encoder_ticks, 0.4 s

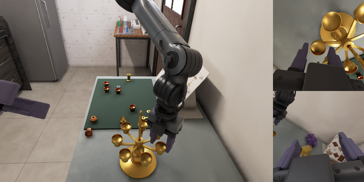R joints -38 12 3 134 -22 -11 -40, 398 -170 430, 89 42 -17, 38 -48 79, 94. L joints 57 5 -86 36 -63 -19 19, 537 106 149, 0 0 -100, -100 10 0, 48. Torso joints 726. Base. Camera 651 -263 597, -42 72 -55, 85 52 3
1614,2186,2083,3570,1796,1925,1587,94,2694,2110,1075,2460,1334,1827,2265,48,726,0,0,2048

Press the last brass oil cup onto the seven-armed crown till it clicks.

1614,2186,2083,3570,1796,1925,1587,94,2693,2110,1075,2459,1334,1827,2265,22,726,0,0,2048
